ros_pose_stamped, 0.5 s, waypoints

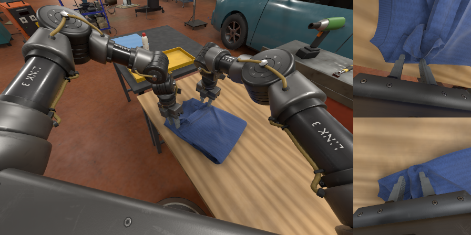R 664 -37 41, 9 -6 -99, -52 -85 0, 34. L 488 100 42, -13 -22 -97, -50 -83 26, 34. Base. Head 12 52. Camera 124 16 560, 61 12 -78, 20 -98 0
right_pose: {position: {x: 0.6638, y: -0.0366, z: 0.0413}, orientation: {x: 0.961, y: -0.270, z: 0.052, w: 0.016}}
right_gripper: {position: 0.0342}
left_pose: {position: {x: 0.4878, y: 0.1003, z: 0.0418}, orientation: {x: 0.955, y: -0.267, z: -0.035, w: 0.125}}
left_gripper: {position: 0.0344}
base: {forward: 0.0000, left: 0.0000, turn_left: 0.000}
head: {pan: 0.202, tilt: 0.899}

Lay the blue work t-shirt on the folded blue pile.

right_pose: {position: {x: 0.6652, y: -0.0342, z: 0.0727}, orientation: {x: 0.961, y: -0.271, z: 0.051, w: 0.016}}
right_gripper: {position: 0.0380}
left_pose: {position: {x: 0.4907, y: 0.1043, z: 0.0728}, orientation: {x: 0.955, y: -0.267, z: -0.036, w: 0.125}}
left_gripper: {position: 0.0381}
head: {pan: 0.201, tilt: 0.899}
